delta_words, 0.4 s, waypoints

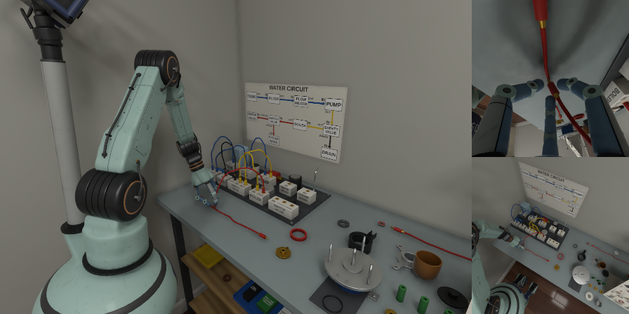R -125 552 885, 34 92 -21, 94 -33 7, 25, tips 0 -20 146, 18 10 147, -18 10 147. Base. Camera 590, -2 38 93, 100 5 0

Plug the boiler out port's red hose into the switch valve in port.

R right 11 down 1 near 3 tipaway 5 tipright 3 open 1t500500500i500500500m500500500 B500500500
